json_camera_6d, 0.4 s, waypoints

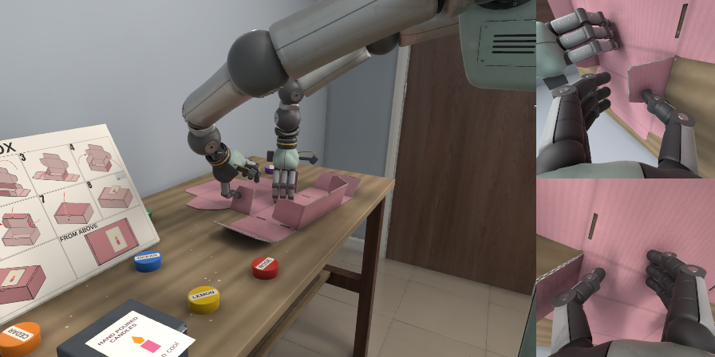R 52 47 1183, -2 95 30, -15 29 -94, 60, tips 0 -40 145, 23 38 146, 0 38 146, -23 38 146. L -69 17 1086, 34 47 82, -54 81 -24, 45, tips 0 33 145, 23 -29 146, 0 -30 146, -23 -30 146. Base. Camera 423, 2 -95 -30
{"right": {"position": [0.052, 0.047, 1.183], "rotation": [0.989, 0.063, -0.137, -0.150, 0.292, -0.945], "gripper": 0.060, "thumb": [0.000, -0.040, 0.145], "index": [0.023, 0.038, 0.146], "middle": [0.000, 0.038, 0.146], "ring": [-0.023, 0.038, 0.146]}, "left": {"position": [-0.069, 0.017, 1.086], "rotation": [0.773, 0.355, -0.526, -0.535, 0.810, -0.240], "gripper": 0.045, "thumb": [0.000, 0.033, 0.145], "index": [0.023, -0.029, 0.146], "middle": [0.000, -0.030, 0.146], "ring": [-0.023, -0.030, 0.146]}, "base": [0.000, 0.000, 0.000]}

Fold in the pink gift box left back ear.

{"right": {"position": [0.053, 0.065, 1.189], "rotation": [0.988, 0.069, -0.139, -0.153, 0.301, -0.941], "gripper": 0.062, "thumb": [0.000, -0.043, 0.145], "index": [0.023, 0.049, 0.148], "middle": [0.000, 0.038, 0.147], "ring": [-0.023, 0.037, 0.148]}, "left": {"position": [-0.054, 0.029, 1.118], "rotation": [0.773, 0.354, -0.526, -0.535, 0.810, -0.241], "gripper": 0.043, "thumb": [0.000, 0.031, 0.145], "index": [0.023, -0.030, 0.147], "middle": [0.000, -0.030, 0.146], "ring": [-0.023, -0.029, 0.146]}, "base": [0.000, 0.000, 0.000]}
